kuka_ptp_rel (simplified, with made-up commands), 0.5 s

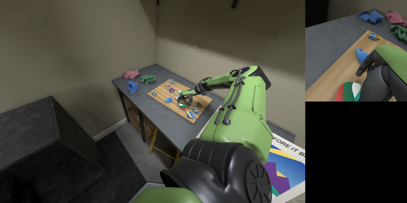R joints -52 99 61 50 94, 374 -581 53, -6 23 -97, 96 28 1, 42, tips 15 7 125, 15 86 125, 6 43 74, -10 40 66. Torso joints 677. Base. Head -40 45. Camera 112 -56 618, 54 -45 -71, -64 -77 0

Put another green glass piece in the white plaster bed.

PTP_REL {A1 -0.52, A2 -1.14, A3 3.72, A4 -7.56, A5 -1.58}
GRIP(42.2)
